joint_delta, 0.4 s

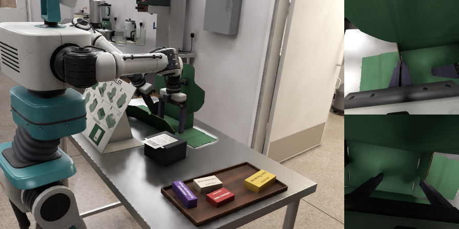R joints 90 4 -115 51 -74 71 -135, 574 -54 15, 1 0 -100, 1 -100 0, 127. L joints 99 22 -124 90 -117 51 -96, 606 122 38, 51 1 -86, 1 -100 -1, 4. Torso joints 387. Base. Camera -368 -1052 573, 65 68 -34, 74 -67 7

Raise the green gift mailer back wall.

R480492495475499493499501 L465481489453500468482501 T497 B500500500
